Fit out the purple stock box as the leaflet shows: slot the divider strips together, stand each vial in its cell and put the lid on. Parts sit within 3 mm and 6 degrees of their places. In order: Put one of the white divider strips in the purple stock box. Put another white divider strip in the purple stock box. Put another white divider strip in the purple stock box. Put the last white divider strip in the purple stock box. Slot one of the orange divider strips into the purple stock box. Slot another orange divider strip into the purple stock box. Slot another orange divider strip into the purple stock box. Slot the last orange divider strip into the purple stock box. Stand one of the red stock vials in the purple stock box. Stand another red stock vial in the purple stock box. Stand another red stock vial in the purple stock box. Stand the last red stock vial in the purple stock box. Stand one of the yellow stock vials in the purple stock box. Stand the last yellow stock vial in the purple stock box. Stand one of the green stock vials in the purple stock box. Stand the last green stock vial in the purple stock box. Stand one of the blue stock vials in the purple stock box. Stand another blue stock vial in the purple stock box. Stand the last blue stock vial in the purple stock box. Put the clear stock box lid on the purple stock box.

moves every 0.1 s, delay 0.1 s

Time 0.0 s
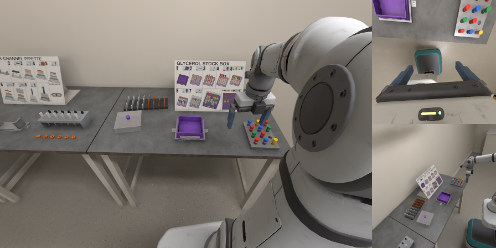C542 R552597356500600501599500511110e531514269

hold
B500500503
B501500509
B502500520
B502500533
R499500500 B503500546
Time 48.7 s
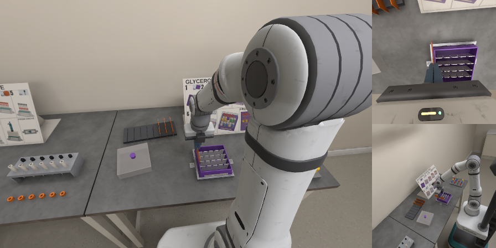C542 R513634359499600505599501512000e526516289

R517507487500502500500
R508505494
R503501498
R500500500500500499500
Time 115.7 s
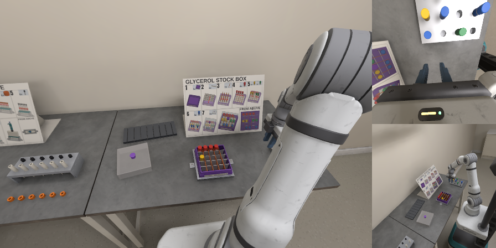C542 R593635367499600500510500400029e553523304

R551501509
R544504508
R532508506
R518508504
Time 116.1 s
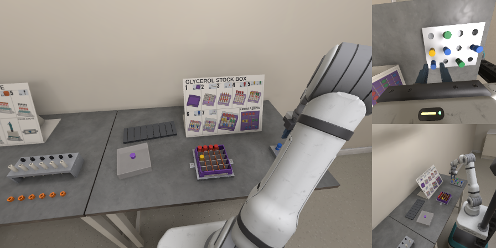C542 R615636370499600500510500400029e565529310

R507504501
hold
hold
hold
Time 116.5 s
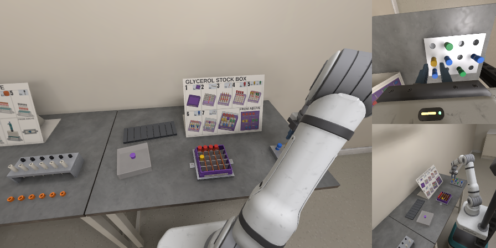C542 R620638371500600500510500400029e568531312

R500506501
R500512500
R500515500
R500514500500500500485
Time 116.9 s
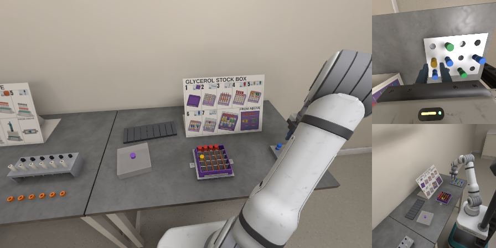C542 R620641371500600500510500400029e569532313

R500509500
R500504500
hold
hold
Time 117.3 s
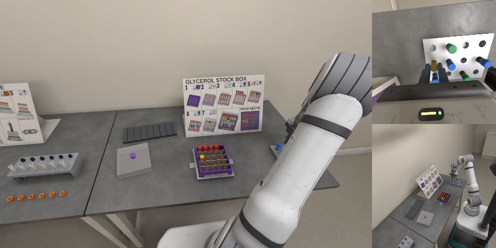C542 R620644372500600500510500400018e570534314

hold
R500501500500500500495
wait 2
R500486500
R498471500
R491460498
R482459496
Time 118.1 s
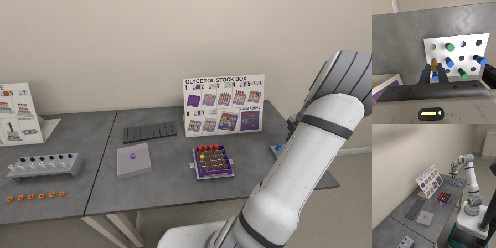C542 R619639371500600500510500400018e568531312

R467472494
R454488491
R448497490
R447499490
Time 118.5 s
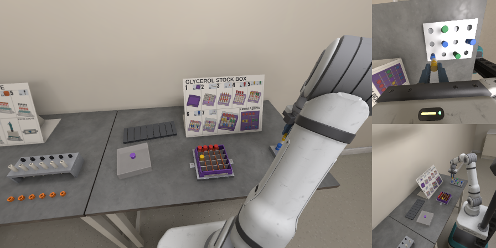C542 R606627369500600500510500400018e557524304

R448499490
R448499490
R448500490
R448500490
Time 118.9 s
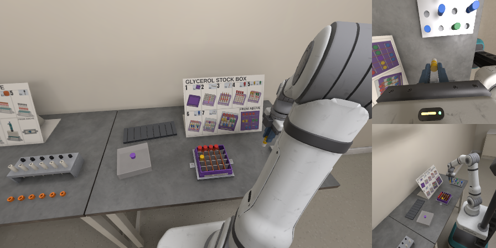C542 R583626365500600500510500400018e546519296

R448500490
R447499490
R447499490
R448499490
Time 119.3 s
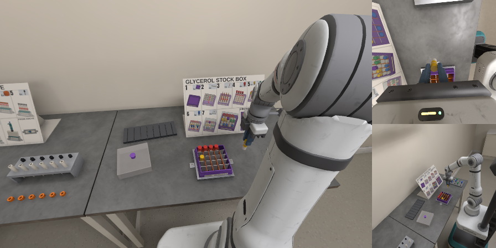C542 R560627361500600500510500400018e537516288

R448499491
R449500491
R452501491
R458502493
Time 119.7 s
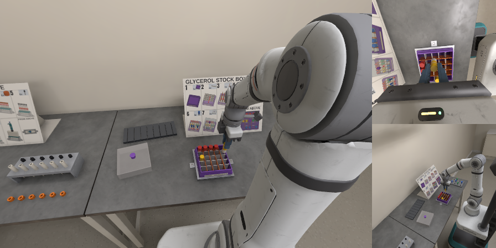C542 R537626357500600500510500400018e532514281

R469504495
R480506497
R490504499
R497502500500500500500
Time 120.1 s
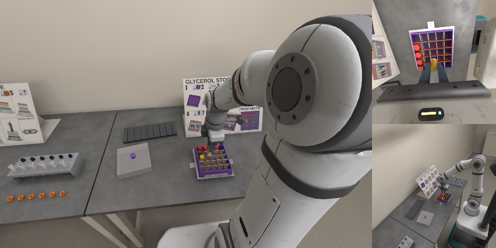C542 R523628354500600500510500400018e530514280

hold
hold
R500507500
R500517500
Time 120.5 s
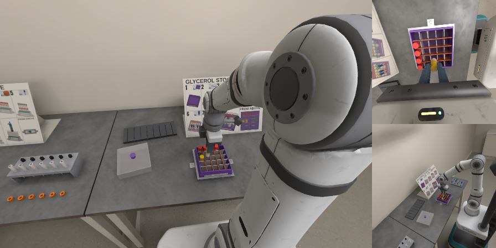C542 R522629354500600500510500400018e530514281

R500526500
R500529500
R500524500
R500516500
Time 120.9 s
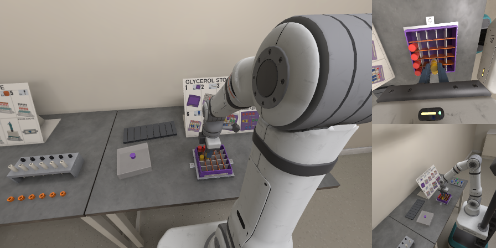C542 R522639354500600500510500400018e529516288

R501508500
hold
hold
R500501500500500499511
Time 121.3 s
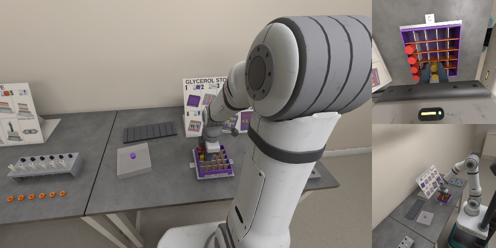C542 R522643354500600500510500400018e529516292

hold
hold
hold
R501498500
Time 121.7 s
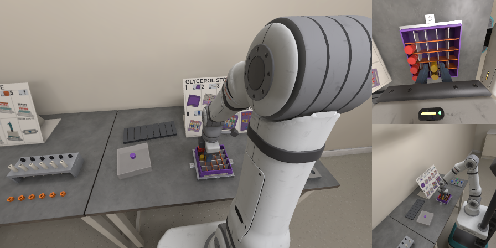C542 R522643354500600500510500400029e528516292

R508486500
R517475499
R533479497
R546490498
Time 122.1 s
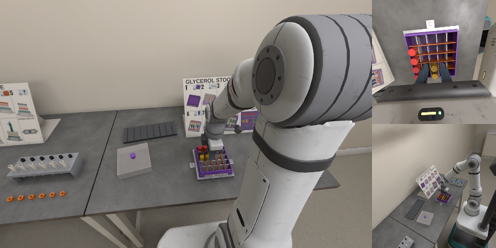C542 R526638354500600500510500400029e530515287

R553497498
R554499498500500500500
R553500497
R554501497
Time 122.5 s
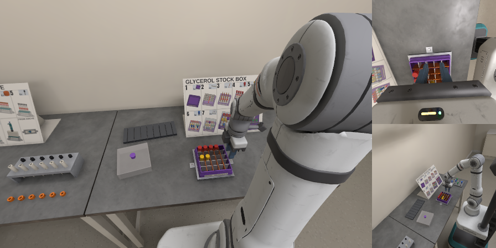C542 R547635353500600500510500400029e534515285

R554501497
R554501497
R554501497
R554501497
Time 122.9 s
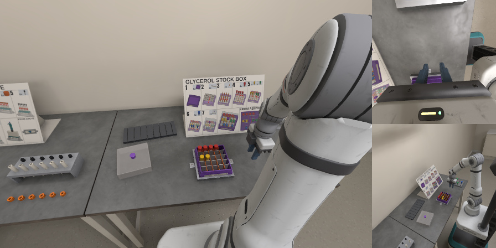C542 R571635351499600500510500400029e540516288

R554500498
R554500498
R551501498
R547503498
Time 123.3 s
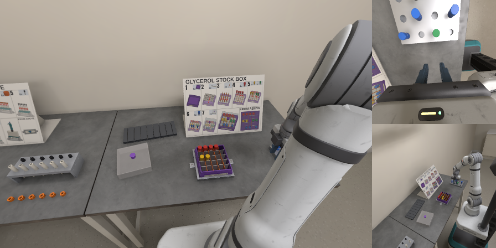C542 R594635350500600500510500400029e550518293

R536506498
R525509499
R512506499
R504502500
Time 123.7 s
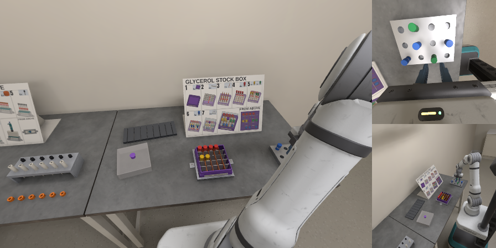C542 R610637349500600500510500400029e559522297

hold
hold
R500507500
R499513500
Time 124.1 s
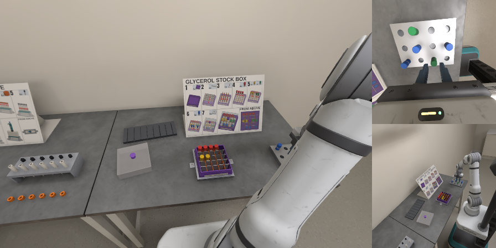C542 R611638348500600500510500400029e559522297

R500516500
R500514500500500500485
R500509500
hold
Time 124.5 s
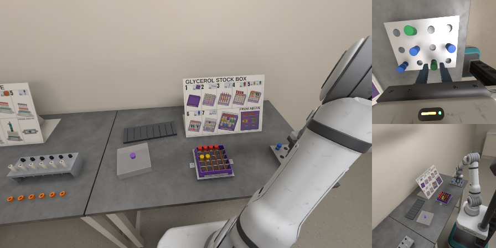C542 R611644349500600500510500400029e562524300

R500501500
hold
R500500500
R500500500500500500495
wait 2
R500485500
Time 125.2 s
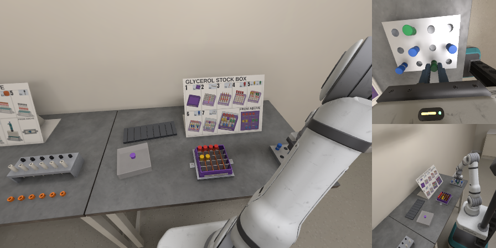C542 R611645349500600500510500400018e562524300

R498470500
R491460500
R481460502
R466473503
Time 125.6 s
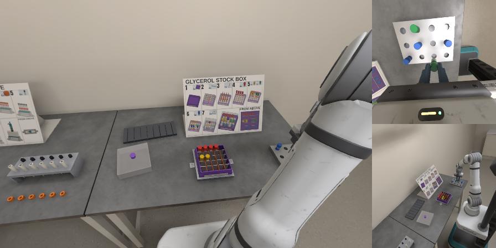C542 R608632349501600500510500400018e557521295

R453488503
R448496504
R446499504
R446500504
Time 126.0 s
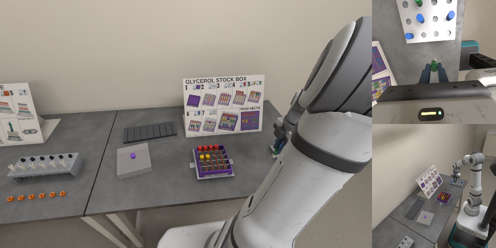C542 R588626351501600500510500400018e545517288

R446500504
R446500504
R446500505
R447500505
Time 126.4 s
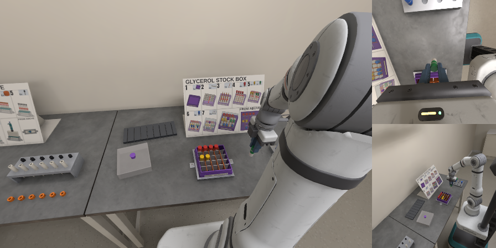C542 R565626353501600500510500400018e537515283

R447501504
R451501504
R457502504
R468505503
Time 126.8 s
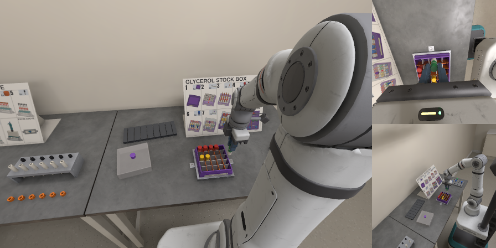C542 R543627355501600500510500400018e533514280

R479507502
R489505501
hold
hold
